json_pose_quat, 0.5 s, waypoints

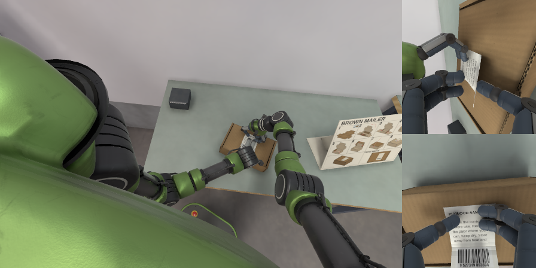R 604 40 80, 0 4 -100, 9 -100 -4, 25, tips 0 -22 129, 12 21 130, -12 21 131. L 536 32 113, 83 9 -56, -55 -6 -83, 16, tips 0 18 129, 12 -15 130, -12 -15 131. Base. Camera 84 34 969, 39 25 -89, 53 -85 0
{"right": {"position": [0.604, 0.040, 0.080], "rotation": [0.020, -0.999, -0.045, -0.002], "gripper": 0.025, "thumb": [0.000, -0.022, 0.129], "index": [0.012, 0.021, 0.130], "middle": [-0.012, 0.021, 0.131]}, "left": {"position": [0.536, 0.032, 0.113], "rotation": [0.350, -0.655, 0.591, -0.315], "gripper": 0.016, "thumb": [0.000, 0.018, 0.129], "index": [0.012, -0.015, 0.130], "middle": [-0.012, -0.015, 0.131]}, "base": [0.000, 0.000, 0.000]}

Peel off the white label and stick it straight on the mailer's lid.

{"right": {"position": [0.601, 0.039, 0.072], "rotation": [0.018, -0.999, -0.045, 0.004], "gripper": 0.030, "thumb": [0.000, -0.025, 0.132], "index": [0.012, 0.023, 0.133], "middle": [-0.012, 0.022, 0.132]}, "left": {"position": [0.531, 0.032, 0.112], "gripper": 0.019, "thumb": [0.000, 0.020, 0.130]}}
